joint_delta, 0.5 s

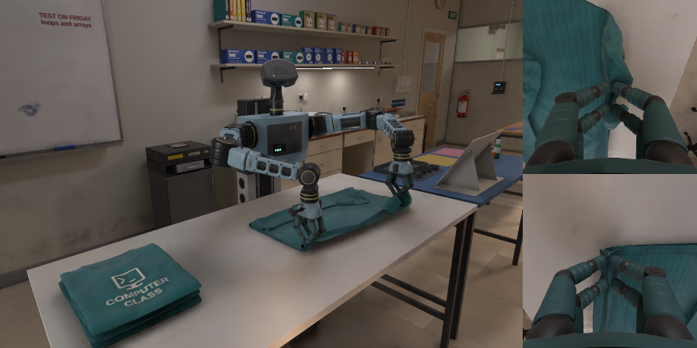R joints 90 43 -101 84 -89 79 34, 539 -229 829, 0 0 -100, -99 -11 0, 0, tips 19 -10 129, 19 7 127, -19 8 128, -19 -9 128. L joints 103 47 -109 87 -81 81 43, 534 259 885, 1 0 -100, 99 10 1, 0, tips 18 9 129, 19 -6 128, -19 -7 128, -19 8 129. Torso joints 625. Base. Camera 1314 -923 1346, -80 53 -27, 56 83 -3

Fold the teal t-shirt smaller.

R511538499564496508525499t500519490i500475484m500474483r500526484 L545590498672491524582500t500482490i500526483m500528482r500472482 T502
